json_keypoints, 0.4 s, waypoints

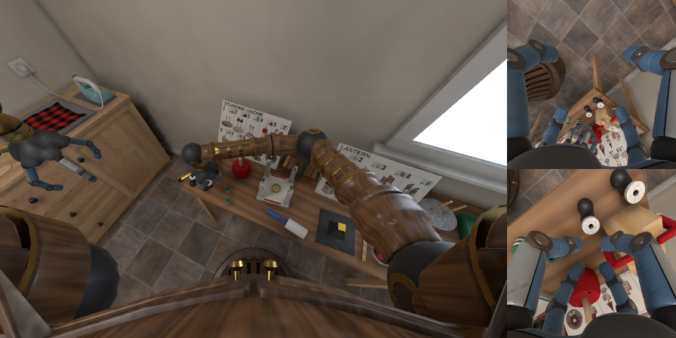R 546 231 119, 25 5 -97, 95 -19 24, 42, tips 0 -31 179, 31 0 179, 0 31 179, -31 0 179. L 440 650 342, 0 0 -100, 45 89 0, 130, tips 0 75 179, 74 0 179, 0 -74 179, -75 0 179. Base. Head 0 57. Camera 106 6 869, 54 0 -84, 0 -100 0
{"right": {"points": [516.2, 225.8, 234.7, 516.7, 237.5, 111.3, 576.0, 225.4, 126.1], "thumb": [0.0, -30.8, 179.0], "index": [30.9, 0.0, 178.9], "middle": [0.0, 31.1, 178.6], "ring": [-30.7, 0.0, 178.8]}, "left": {"points": [440.1, 649.8, 462.0, 474.0, 716.5, 342.0, 406.6, 582.9, 342.0], "thumb": [0.0, 74.9, 179.0], "index": [74.4, 0.0, 179.0], "middle": [0.0, -74.4, 179.0], "ring": [-74.5, 0.0, 178.9]}, "base": [0.0, 0.0, 0.000], "head": [-0.001, 0.993]}

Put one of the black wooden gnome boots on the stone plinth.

{"right": {"points": [516.6, 235.1, 228.3, 518.9, 248.2, 105.0, 578.1, 235.1, 120.6], "thumb": [0.0, -31.0, 179.1], "index": [31.2, 0.0, 179.0], "middle": [0.0, 31.4, 178.7], "ring": [-31.0, 0.0, 179.0]}, "left": {"points": [440.0, 648.8, 462.2, 474.1, 715.8, 342.2, 406.4, 581.5, 342.2], "thumb": [0.0, 75.1, 178.3], "index": [74.7, 0.0, 179.0], "middle": [0.0, -74.7, 179.1], "ring": [-75.1, 0.0, 178.7]}, "base": [0.1, 0.0, 0.000]}
